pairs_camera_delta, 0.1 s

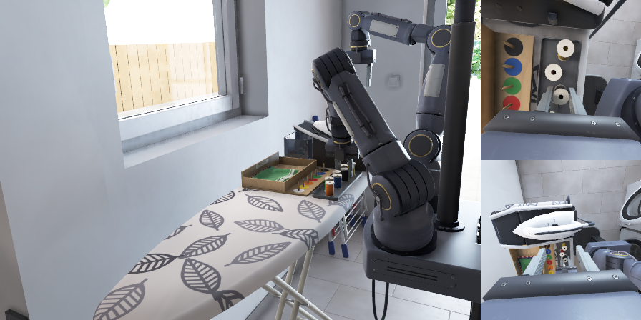R 442 -287 1554, 5 96 26, 87 8 -48, 60. L 366 46 1458, 17 87 47, 87 9 -49, 30. Base. Camera 1399, -5 -96 -26

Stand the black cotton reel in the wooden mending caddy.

R: position x=+0 y=+0 z=+0 | L: position x=+1 y=+0 z=+1 rotation rx=-0.1 ry=-0.1 rz=+0.0 grip=-2 | base forward=+0 left=+0 turn_left=+0.0
